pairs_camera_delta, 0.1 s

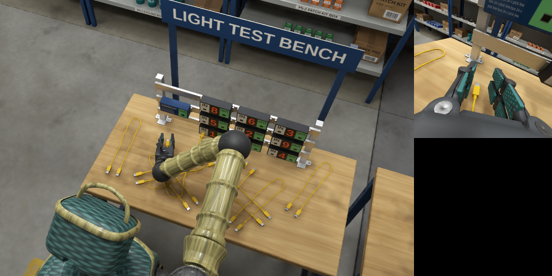R -191 7 2007, 2 -62 79, 100 5 1, 36. Base. Camera 2591, 3 -54 -84

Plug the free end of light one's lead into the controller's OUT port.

position x=-5 y=+2 z=+6 rotation rx=-0.2 ry=-0.5 rz=-0.5 | base forward=+0 left=+0 turn_left=+0.0
